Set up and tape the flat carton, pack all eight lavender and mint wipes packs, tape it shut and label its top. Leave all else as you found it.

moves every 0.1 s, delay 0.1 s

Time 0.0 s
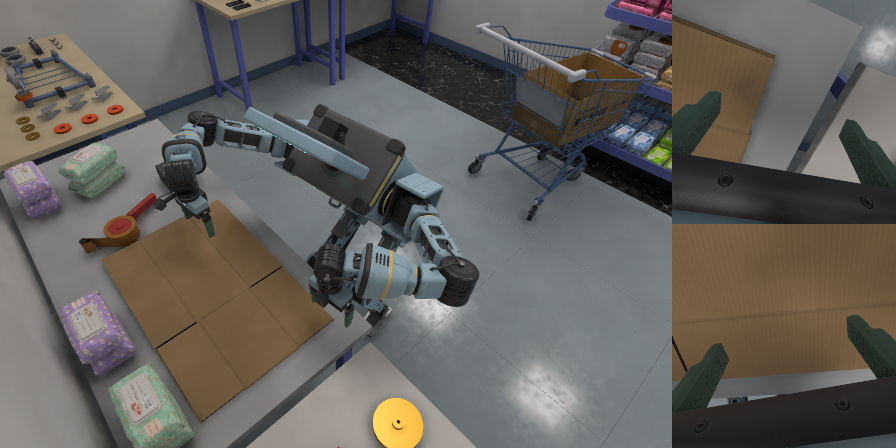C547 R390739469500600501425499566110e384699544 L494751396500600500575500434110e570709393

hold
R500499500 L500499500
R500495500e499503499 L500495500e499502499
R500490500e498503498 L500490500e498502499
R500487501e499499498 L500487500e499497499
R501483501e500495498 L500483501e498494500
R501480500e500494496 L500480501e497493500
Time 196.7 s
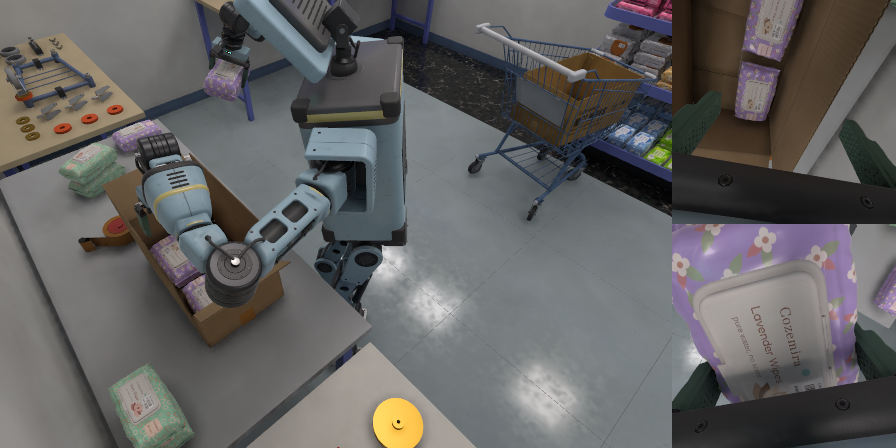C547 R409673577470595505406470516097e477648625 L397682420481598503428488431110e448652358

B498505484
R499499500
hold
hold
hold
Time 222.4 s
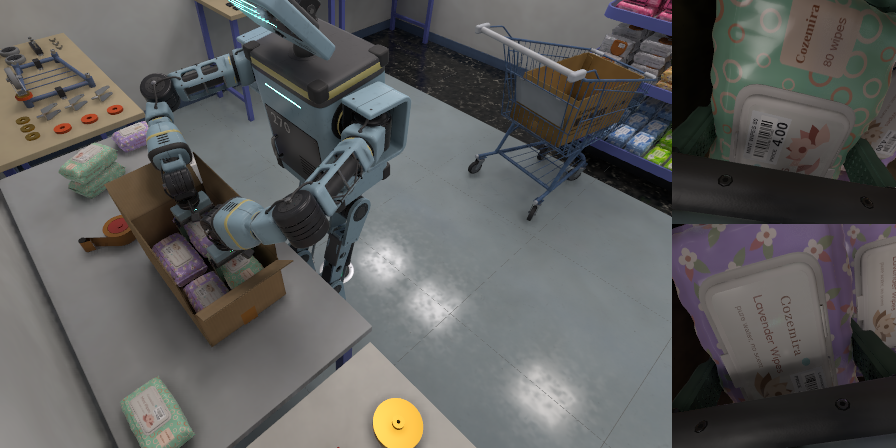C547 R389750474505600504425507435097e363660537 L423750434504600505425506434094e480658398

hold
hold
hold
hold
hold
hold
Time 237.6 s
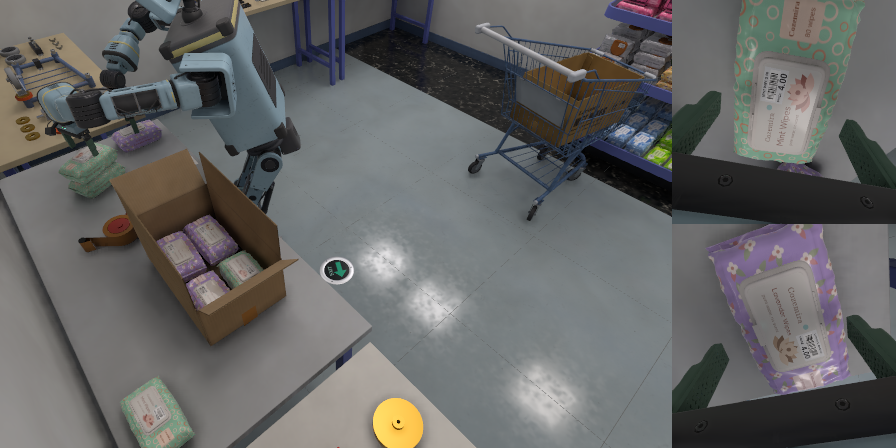C547 R275755634499600500441500580110e299663698 L258736565499600500410499544110e316663517

hold
hold
R499506506497496496500 L501507495501497504500
R498512511493491493500 L501512491503495508500
R498515509491493492500 L501515493505496509500
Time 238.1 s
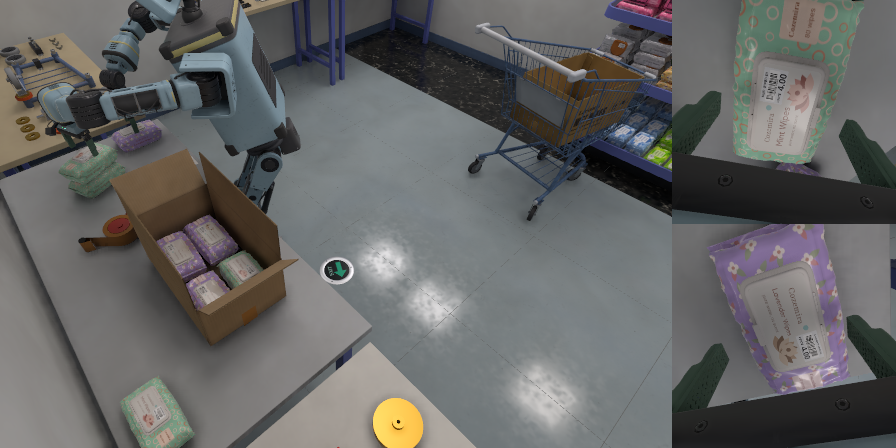C547 R275758637505600495436507576110e300667702 L259739562493600502409493540110e318664512

R499514504492498493500 L501514498505498510500
R500513501493500494500 L501514500504500509500
R501511499494500495500 L499511500503500507500
R503507497 L496507502
R505505494501500501500 L493504503500500499500
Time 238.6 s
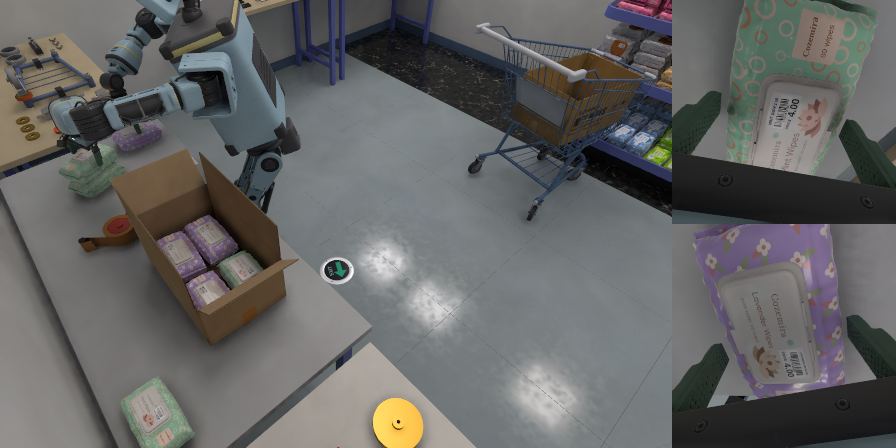C547 R275764637515597484436522573110e302674705 L259745562480598508410478538110e322667507

R505506494506500506500 L493506503497500492500
R503509496511500509500e493489480 L496509501494500486500
R502510498513500511500 L498510501493500484500
R501510499513500511500 L499510500493500485500
R501511500513500511500 L501511500494500485500
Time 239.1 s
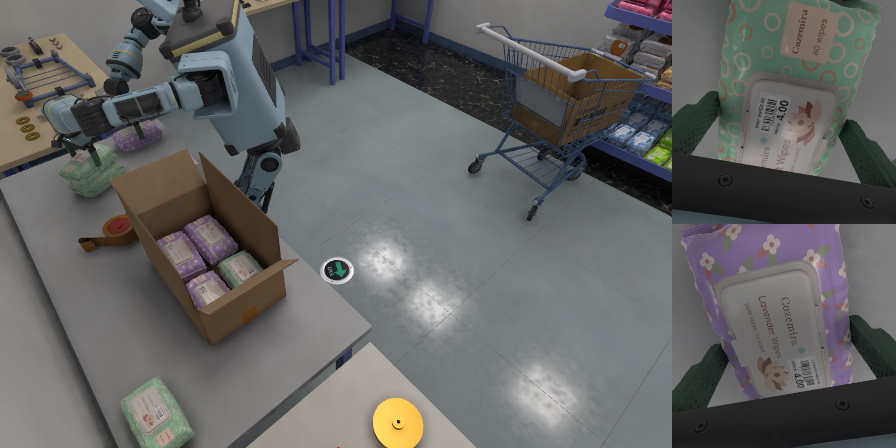C547 R276767636501600500434501575110e298670695 L256749563500600500408500538110e315671522

R499510501511500511500e496504480 L502509500494500486500
R497507503507500507500e499508492 L504507499496500491500
R497505505e501509502 L506505497
R497506504497500497500 L505507497502500504500
R498509503492500493500 L504511497504500510500
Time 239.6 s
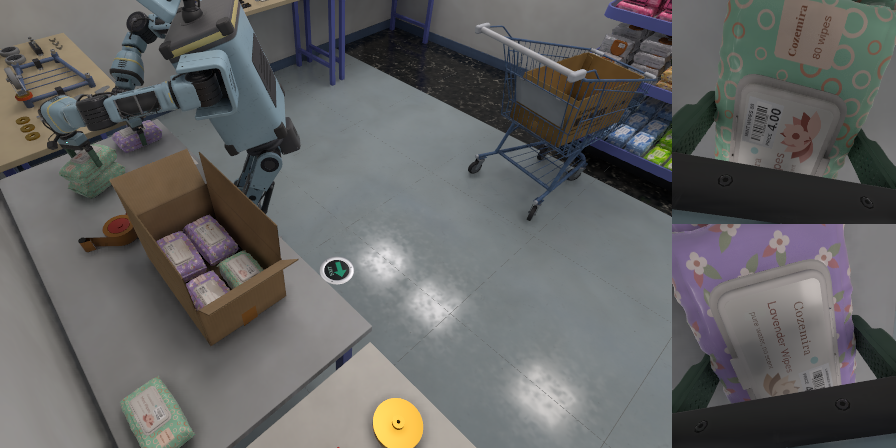C547 R275771637489599513435484574110e298673692 L258752563516599494409517538110e313674528

R498511502491500492500 L503513498504500511500e508497474
R499511501492500493495 L500510500504500510495
R499508501495500496500 L499506501503500506500
R499503501498500499495 L501503499501500502495
hold
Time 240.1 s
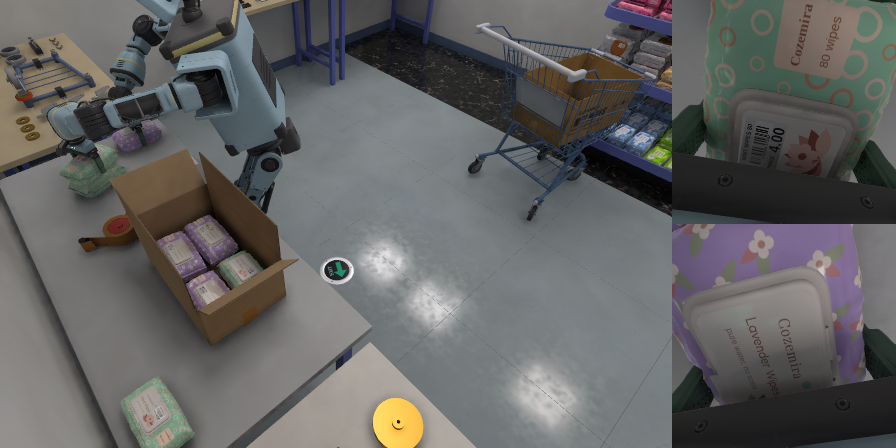C547 R275775637501600499434501575103e300677697 L258756562499600500408499539103e316673519

R499502501501500500495 L500502500500500499495
L500502500
R499502501501500500495 L500501500500500500495
hold
hold
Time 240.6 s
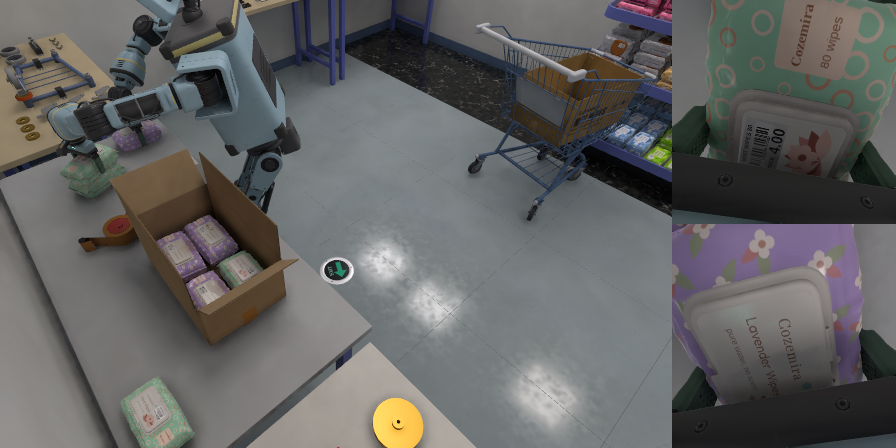C547 R275775637501600500434501575099e299678696 L258756562499600501408499538099e316674519

hold
R500489501500500500495 L501490499499500499495
R500473502 L501476499
R499454504e501470514 L503458497
R501439508500499501500e504462519 L507445494
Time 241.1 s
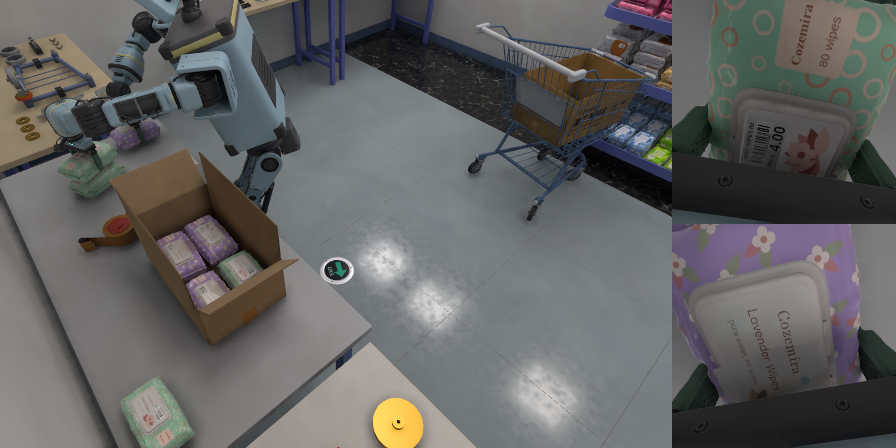C547 R275765638501600500434501575098e300671700 L259747562500600500408500538098e317668516

R502433513500494501495e508461525 L513441489501498501495
R503434519500487502500e512463528 L518443485500495502500e517466472
R504436526501480503500e518465532 L525448478500491502500e524469467
R503434530501475504500e523467535 L530449473500487503500e531471463
R503435532501473505500e527471536 L534452470500485504500e536475462
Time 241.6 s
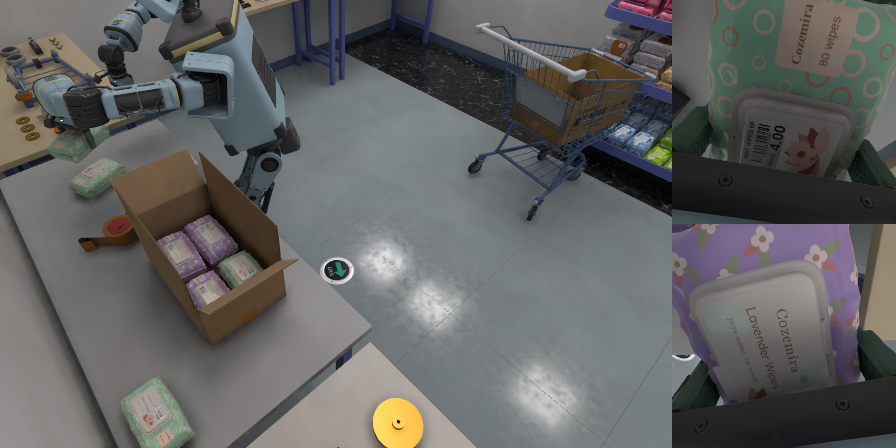C547 R276729650496600499416497554097e308651717 L270717552495600500404495526097e328651499

R503436533502472505500e529476534 L536454468500485504500e539479464
R503434533503472505500e530478531 L535451469501485504500e543480467
R503435533503472505500e531481529 L535451468501484504500
R503436533503473505500e530485525 L535452468501484504500e526492485
R502439531503475505500e527489520 L533455471501486504500e542494477
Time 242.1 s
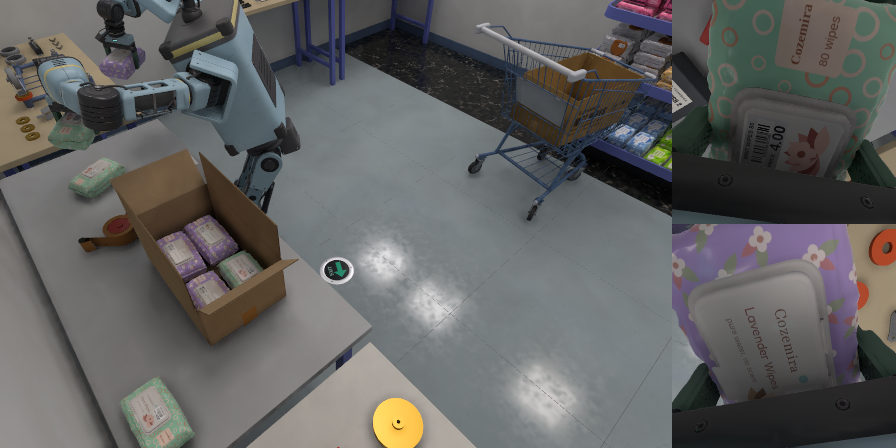C547 R278694668486599499401486503097e325640734 L289691534487599498401487497097e351642482

R501462519502484503500e516494511 L521473481501491503500e528494486
R501486506 Le509498496
hold
hold
L500497500
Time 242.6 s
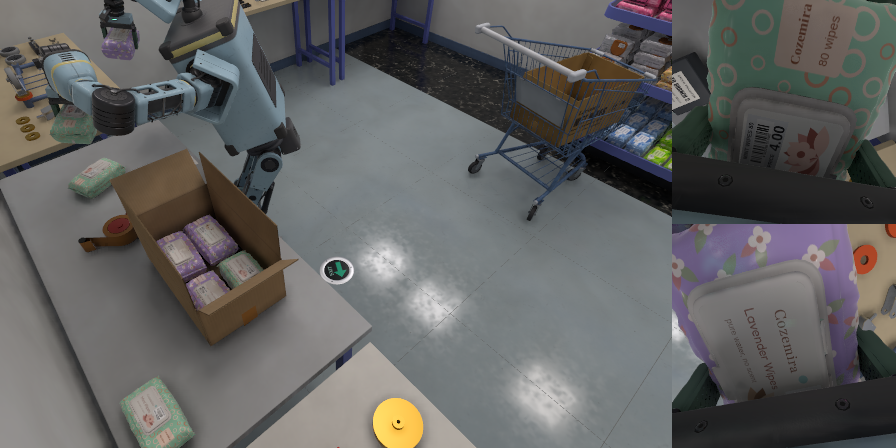C547 R278685672484599498402484489097e329639737 L294685530485599498402485489097e358641478

hold
hold
hold
hold
hold
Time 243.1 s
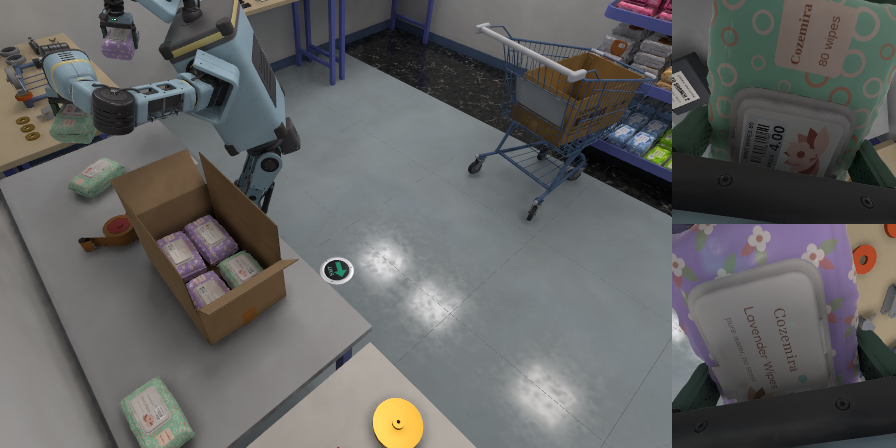C547 R278685672484599498402484489097e329639737 L294685530484599498402484489097e358641478

R501495500e498504500 L501495501500500501500e499503498
R501485500500500501500 L502485501
R502476501500500502500 L502476500500500502500
hold
hold
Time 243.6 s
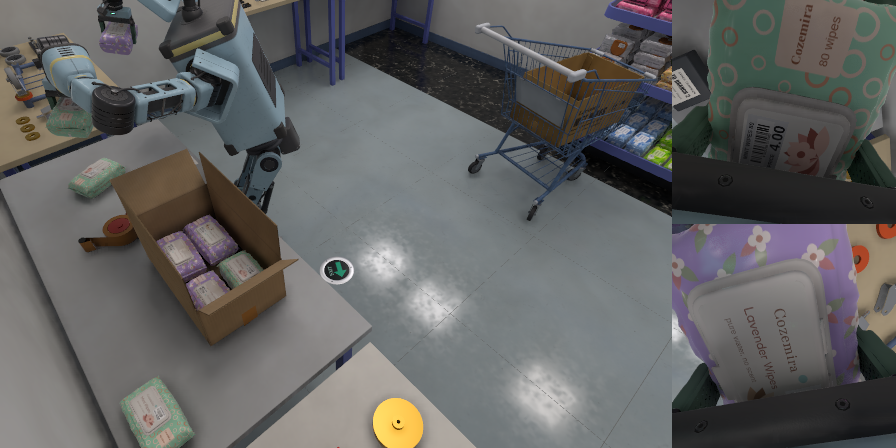C547 R278678673482598498402482489097e330638737 L295678530482598498402482489097e358640478

hold
hold
hold
hold
hold
hold
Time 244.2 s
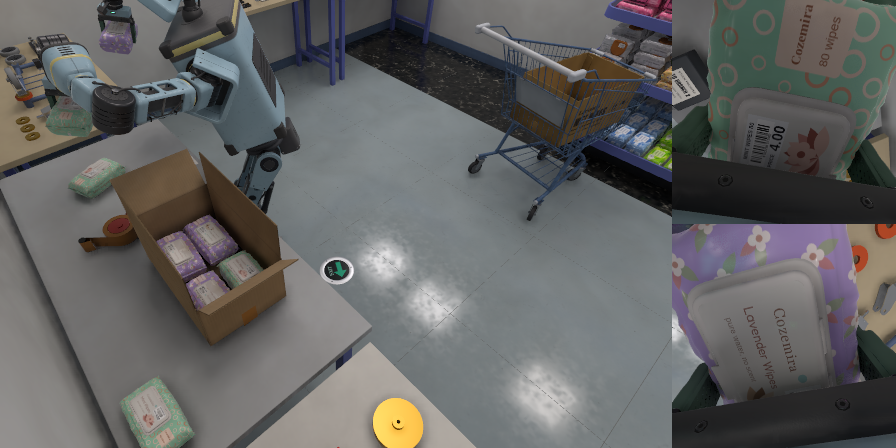C547 R278678673482598498402482489097e330638737 L295678530482598498402482489097e358640478

R500499500
hold
hold
hold
hold
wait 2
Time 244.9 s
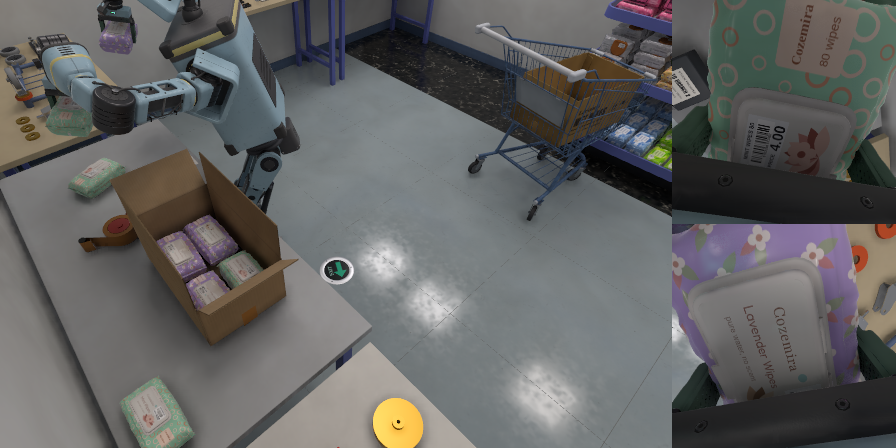C547 R278678673482598498402482489097e330638737 L295678530482598498402482489097e358640478

B498503502
B494508506
B489513511
B485518516
B481523519
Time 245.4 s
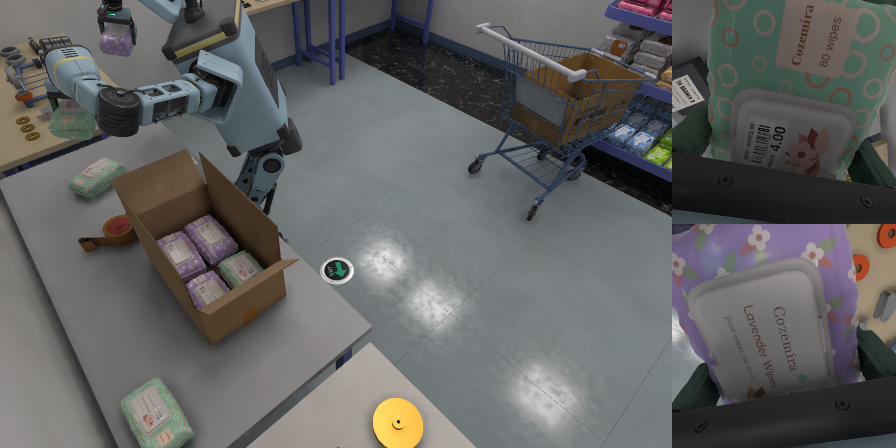C547 R281678664482598498403482486097e331638730 L302678522483598497403482486097e367640472

B477527522
B475530525
B473532527
B471534529
R501498500 B470534530
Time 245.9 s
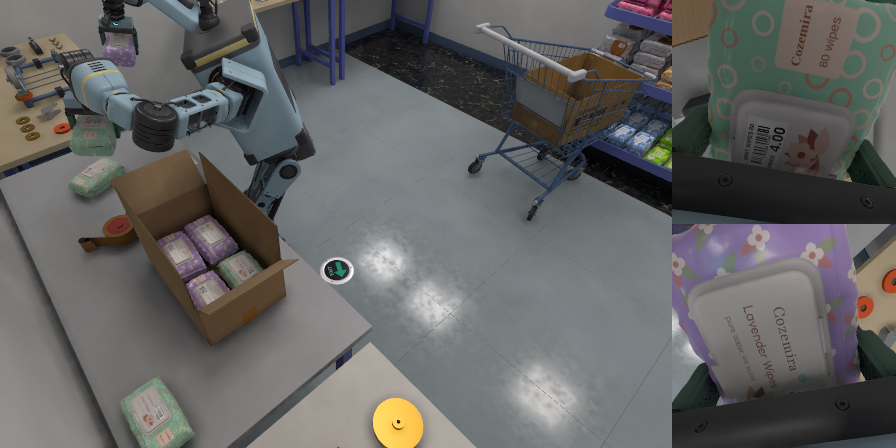C547 R293678638482598496404482477097e336638709 L327678498483598496404482477097e397640455

B470534530
B471534529
B473533527
B475530525
B477527523
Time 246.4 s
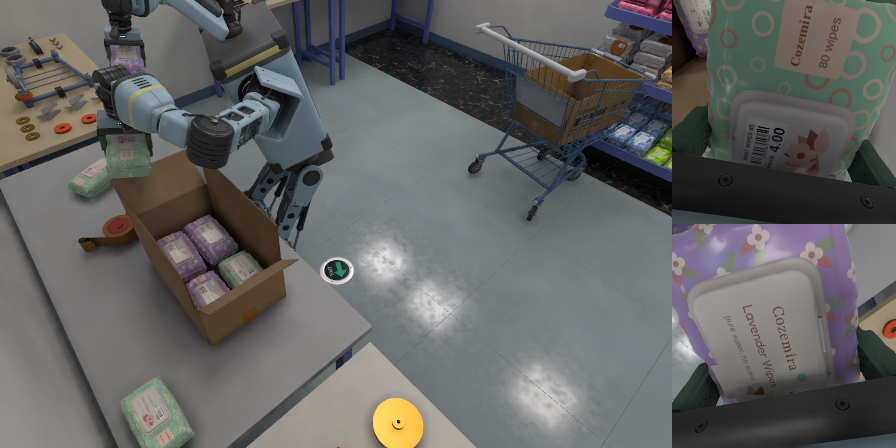C547 R309678610483598494407482467097e344638686 L359678475483598494408482466097e432641440

B480523520
B484519516
B488514512
B493509508
B497504503
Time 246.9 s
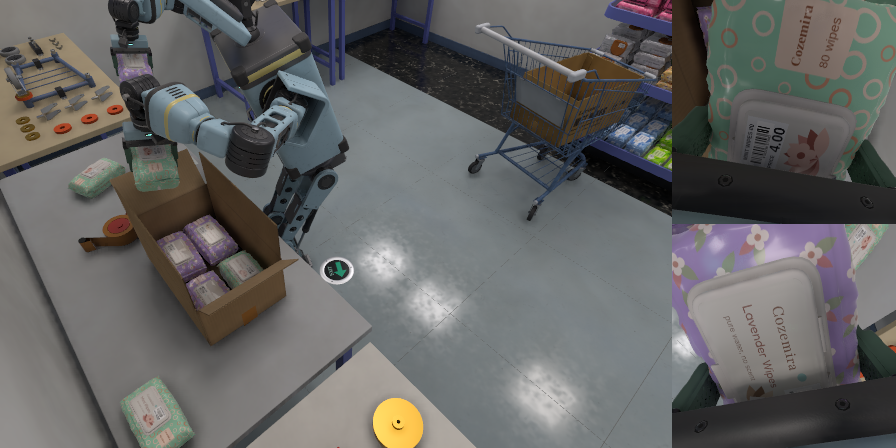C547 R319678597483598493410482461097e349638674 L376678465483598493410482461097e451641434

B500503502
B501505504
B501510507
B501515509
B501520512
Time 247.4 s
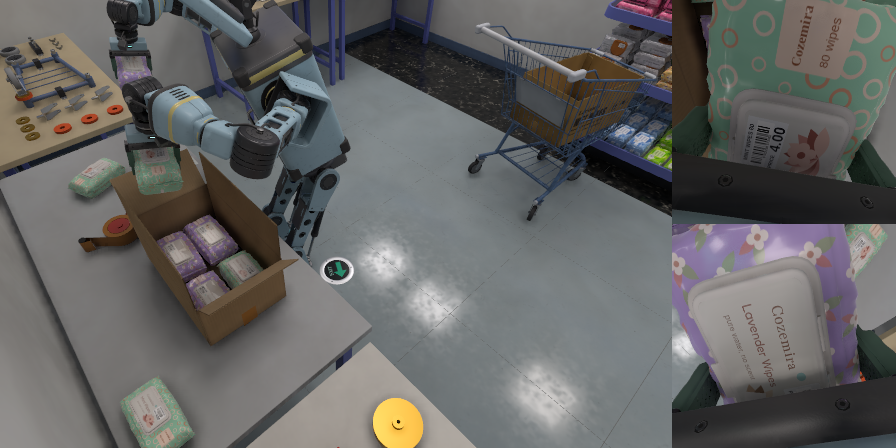C547 R320678590483598493410482459097e348638668 L380678459484598492411482459097e455640431

B501524515
B501527517
B502529519
B502532521
B502534522
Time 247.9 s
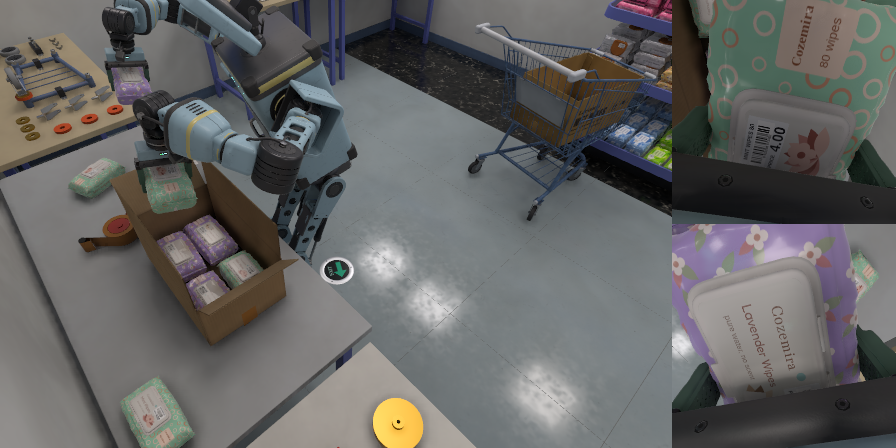C547 R324678568484598492413482454097e348638647 L392678442484598491413482453097e471640417

B502536523
B502537524
B502537524
B502537524
B502536523
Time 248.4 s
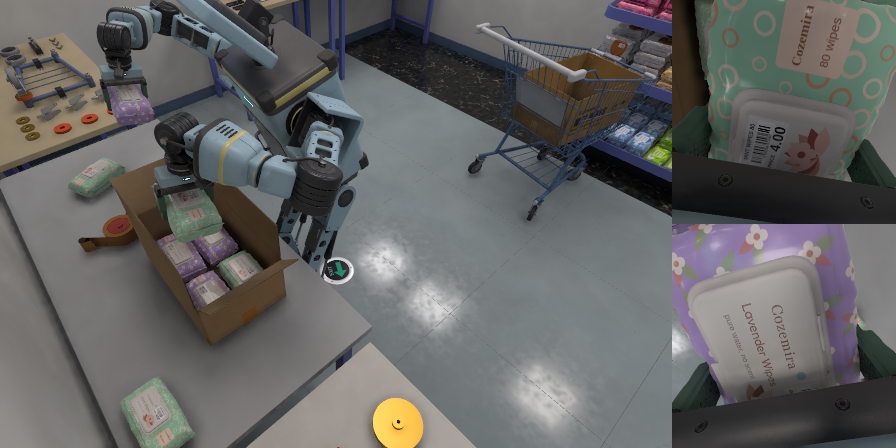C547 R334678535485598490418482445097e349638619 L414678416485598490418482445097e492640401

B502535523
B502533522
B502530520
B502527518
B502524516
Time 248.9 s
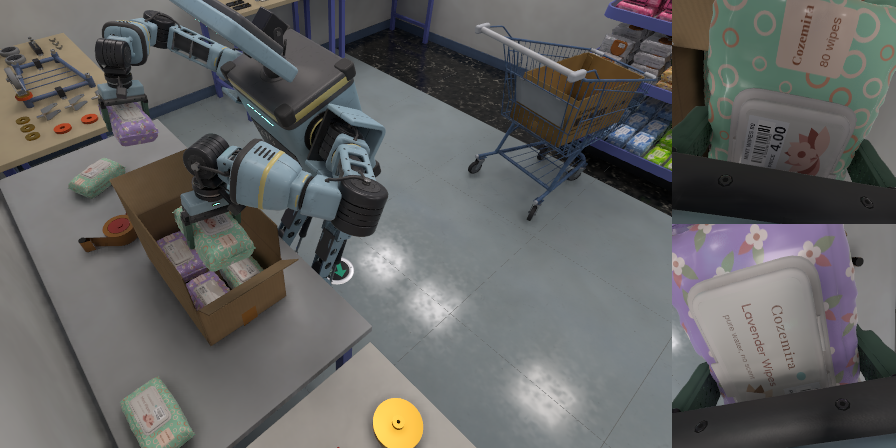C547 R343678510486598489423482439097e352638594 L433678398486598489423482439097e512641388

B501521513
L500498501 B501517511
B501513508
B501508505
hold
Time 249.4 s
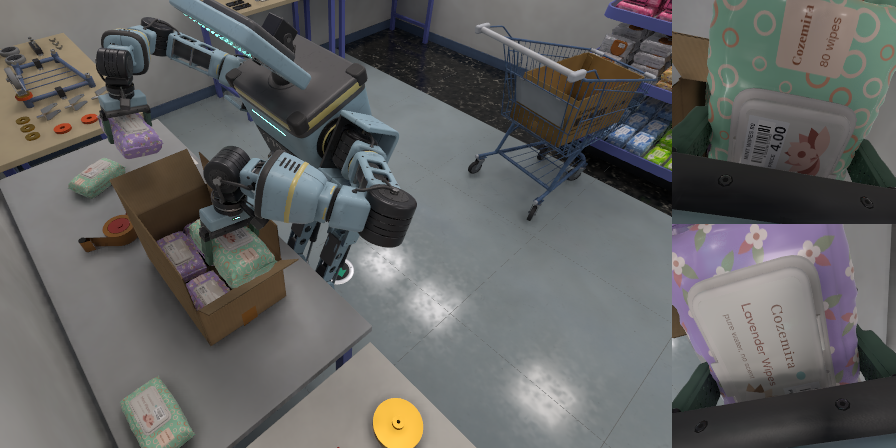C547 R348678500486598489425482437097e354638582 L441678390486598489425482436097e522640383

hold
hold
hold
hold
hold
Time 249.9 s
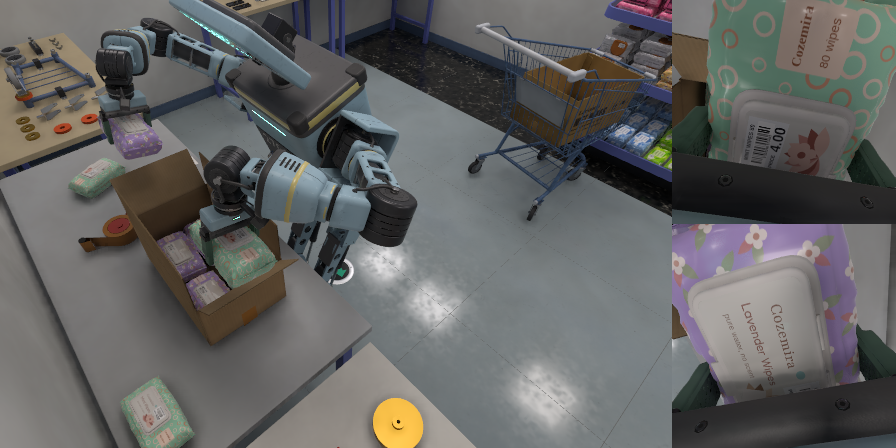C547 R348678500486598489425482437097e354638582 L441678390486598488425482436097e522640383

hold
R500498501
hold
hold
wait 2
R500499500500500500505
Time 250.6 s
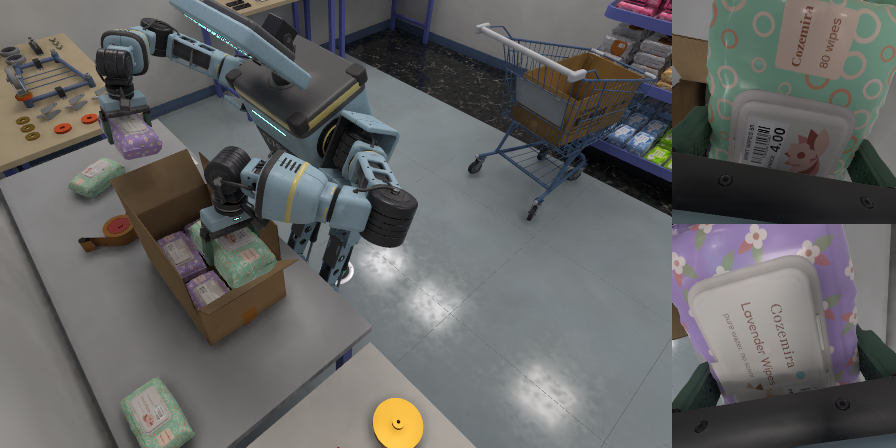C547 R348678500486598489425482437097e354638582 L441678390486598488425482436097e522640383

hold
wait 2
R501498501
hold
R510503492501500499500 L495503510501500499500
R528514474503500496500 L483514528503500496500
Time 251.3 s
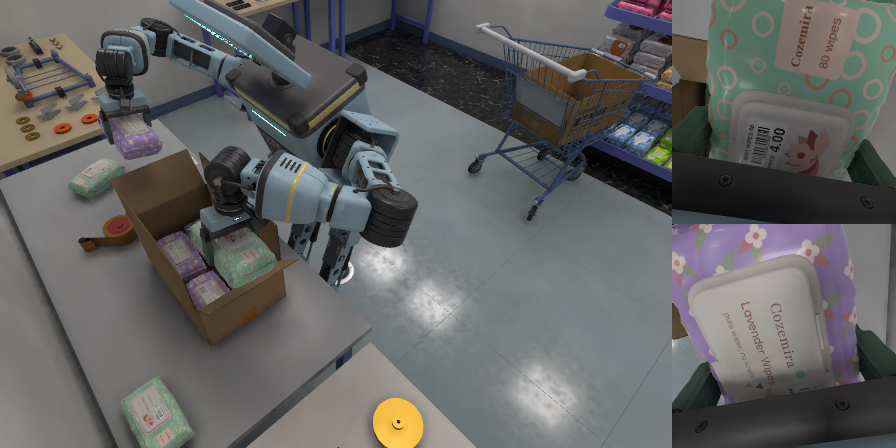C547 R349679499487598489425483437096e354638581 L440679392487599489425483436097e521640383

R542522460505499494500e493492452 L473523542505500494500
R546525456505499493500e495493444 L470525547506499494500
R544526457505499494500e498495444 L471526545506499495500
R540530460504499495500e501502445 L471529540504500496500e453501506
R530536462e502510451 L471536532e457507506
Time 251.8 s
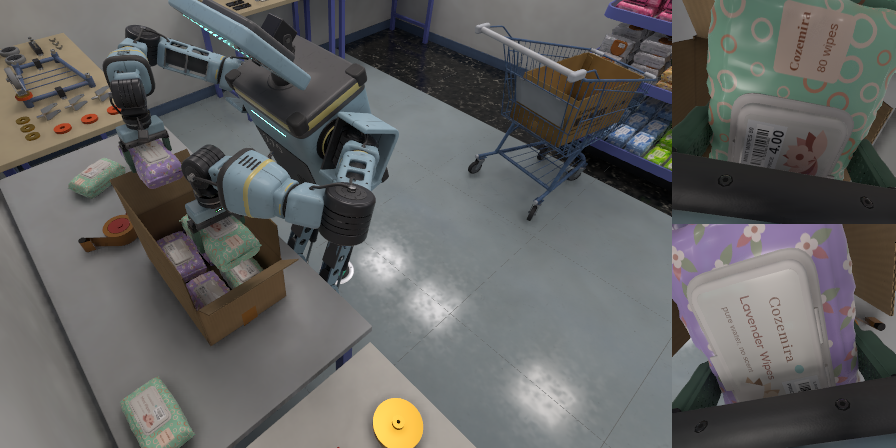C547 R372694476497600499425497434096e352636551 L424694415498600498424497435097e495639384

R517542465498500501500e502515461 L469542520500500502500e464514505
R506551470497500502500e500522468 L471551510499500503500e469522504
R496551474497500502500e500525475 L475550500498500503500e476524503
R490549479e500526480 L478549493e481525502
R486548484e500527485 L482548488e486526501
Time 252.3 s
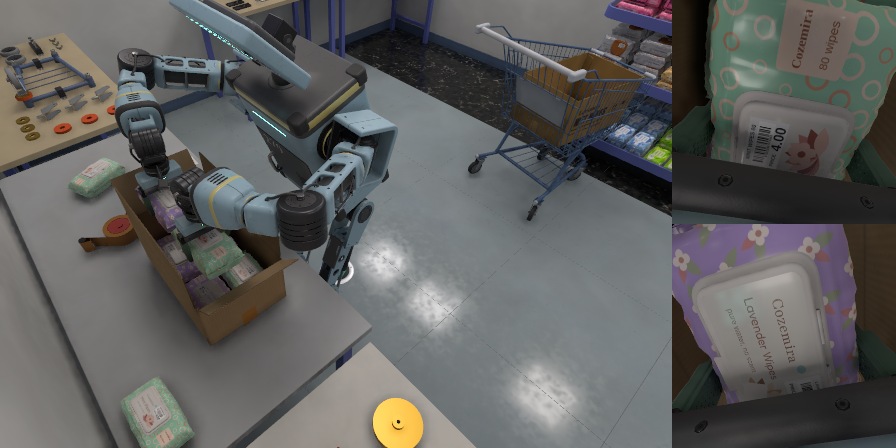C547 R375717461496600496425494434096e352647533 L411717421496600496424494435097e479651387

R486546489499500501500e500526488 L487546488e489525501
R490542494e500523491 L492542492e492522502
R495540497e501523492 L497540496e494522502
R497537498e501521493 L498537498e495520502
R498534499e502519494 L498533498e495518502
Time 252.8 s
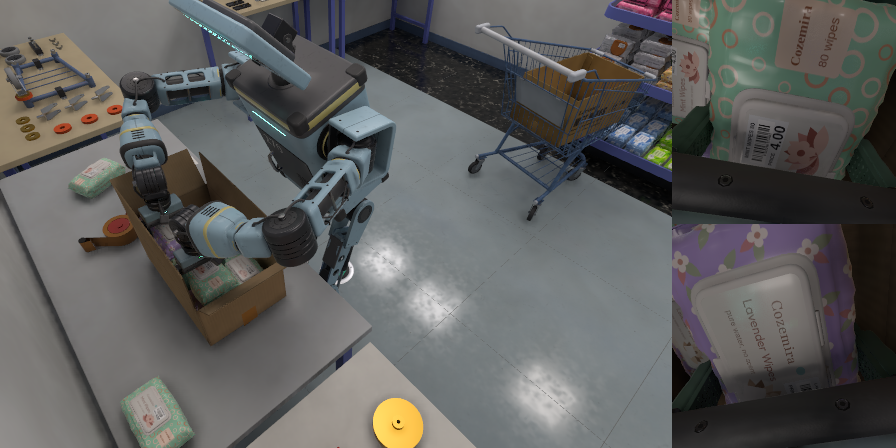C547 R370744457495600496425493434096e353661528 L405744416495600496424494435097e473663388

R498527500e502516495 L499526498e496515502
R498517500500500500514e501509497 L499516499500500501513e498508502
R500508500 L501508501
hold
L501500500
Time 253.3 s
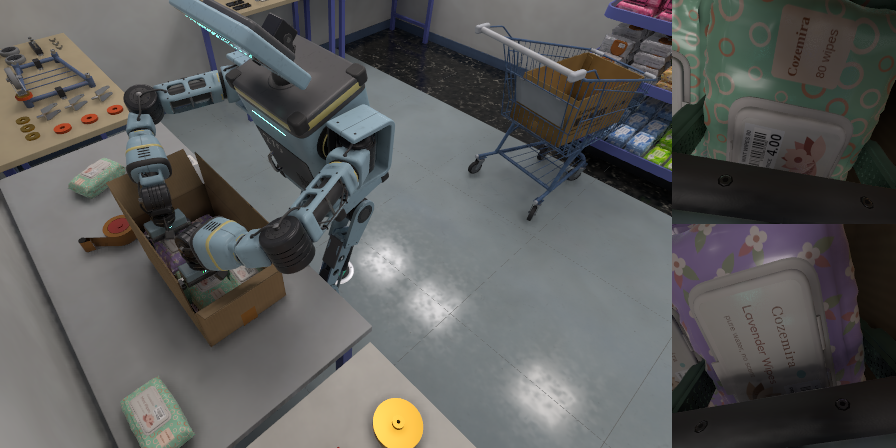C547 R370753456495600496425493434110e353666526 L405753416495600496424493435110e472668389

R500500501
hold
hold
hold
hold
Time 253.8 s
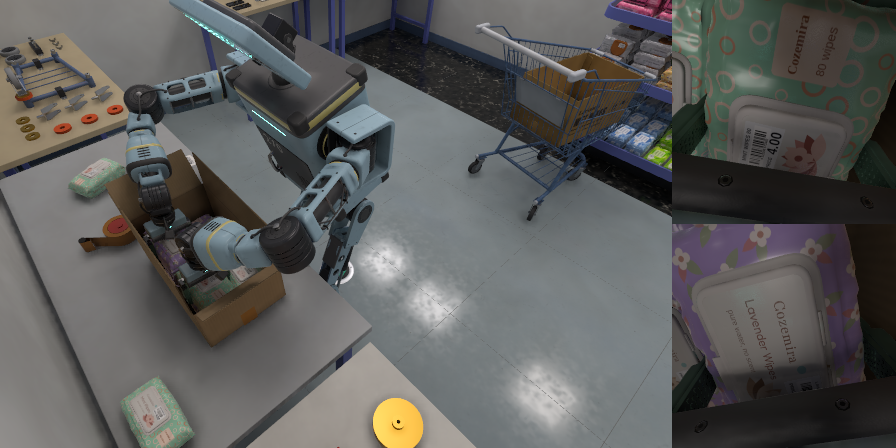C547 R370753456495600496425494434110e353666526 L405753416495600496424493435110e472668389

hold
hold
R501499501 L500499501
hold
hold
R500499500
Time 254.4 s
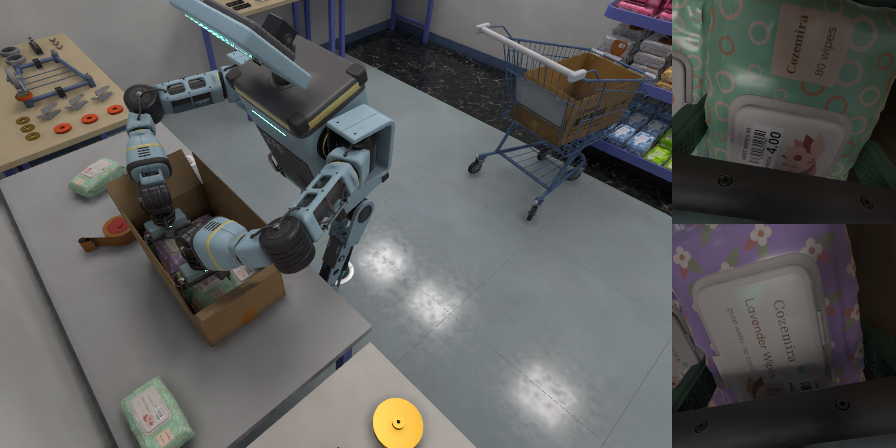C547 R370753457495600496425494434110e353666526 L405753416495600496424493435110e472668389

R500497500 L500498500
R501485501 L501485501
R502471502 L502469501
R502462502 L503461502
R504462503e499477507 L504460503
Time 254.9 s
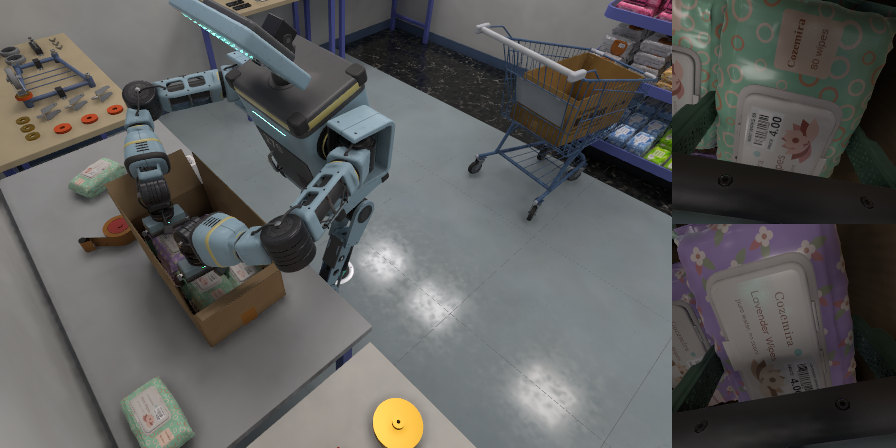C547 R370742457495600496425493434110e352660529 L406742417495600496424493435110e474663387

R508455506e499472509 L509453507
R512447511e499469514 L514444511e513467497
R513440516501500499500e500468518 L519437510501500498500e516465498
R510435519502501498500e501467521 L521431507502499497500e520465499
R505436522502503497500e502469524 L525435499502496497500e526470498
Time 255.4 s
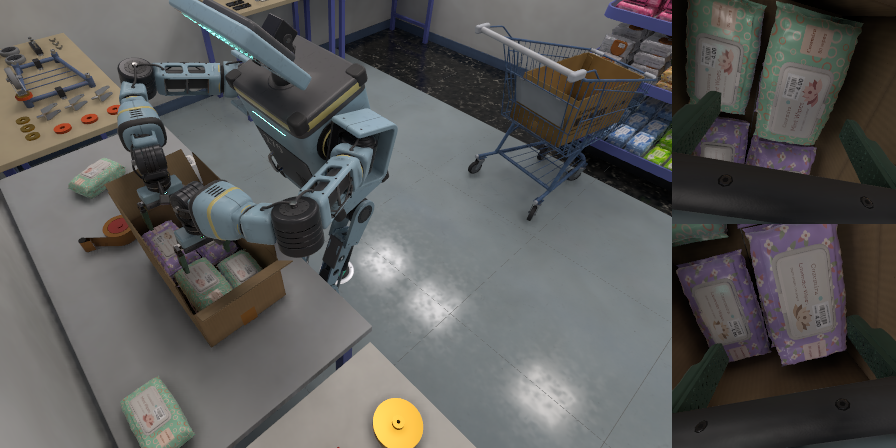C547 R375716463495600496425494435110e352643537 L412714421496600497425495435110e483645386

R500441524502506497500e502473527 L530441489502492498500e534476496
R491455530501515498500e500480535 L539455474501481501500e552484492
R482472538499526500500e498489545 L550471461499471504500e567494491
R476483542497533501500e498495551 L555480454497465507500e576505493
R474487543496536502500e501499554 L556482452497463508500e577512500
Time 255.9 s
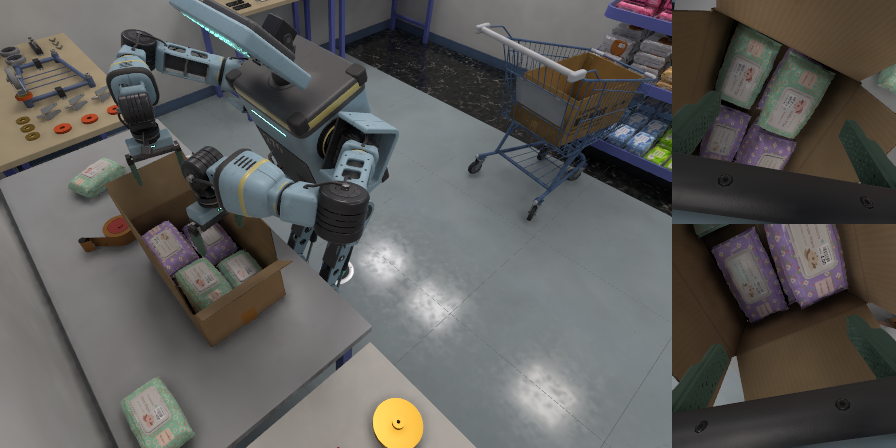C547 R371691480497600497409496460110e352634559 L434689408493600496451493413110e513639383

R473490544495537502500e503503554 L557483451498463508500e575518507
R473489543495536501500e506507553 L554483453499465508500e567520511
R473489544494536501500e509510552 L535489469500477506500
R473489544493537500500 L513497489500491502500
R473490544493537500500 L501500498
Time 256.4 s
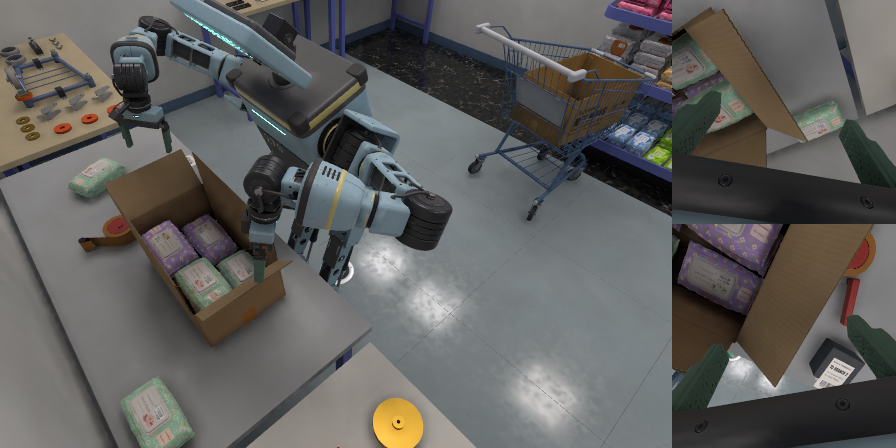C547 R355684506489599489407494536110e356639589 L459682387484598488506489401110e541647386

R474490542494534500500
R484493527496522500500
hold
hold
L499501499
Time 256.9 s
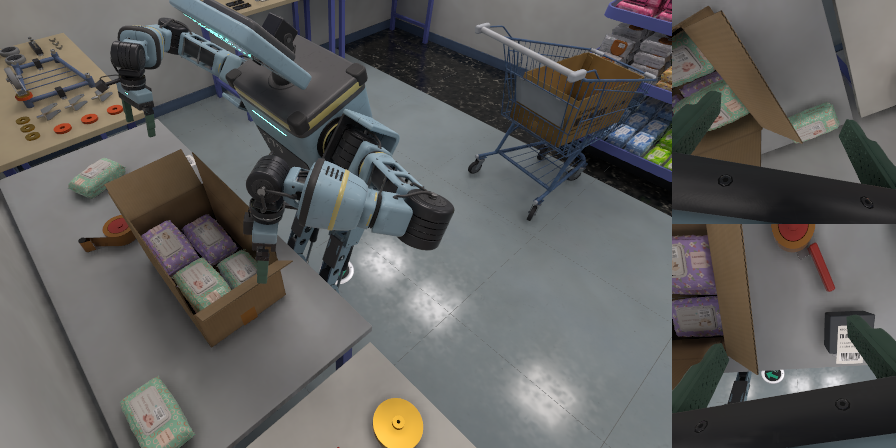C547 R348681518485598487424497565110e360644600 L458682387485598487506488401110e541647386

hold
hold
hold
R500500500
hold
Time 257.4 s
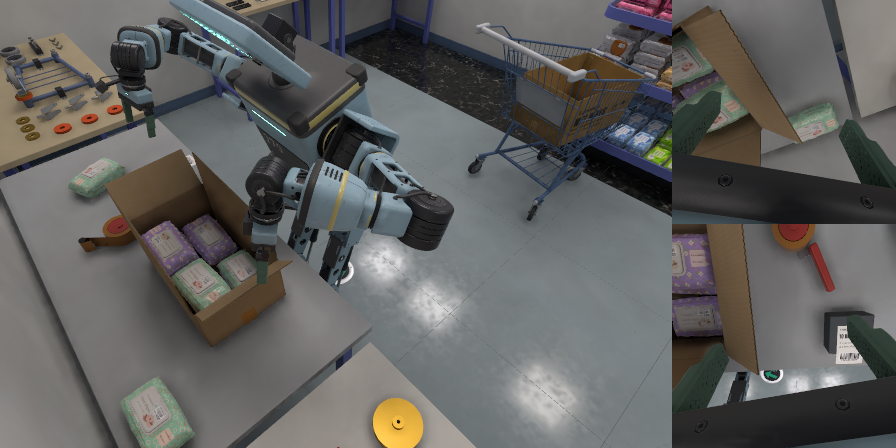C547 R348682518485598487424496565110e360644600 L458682387485598487506488401110e541647386

L499500500
hold
hold
B500500498
B499502492
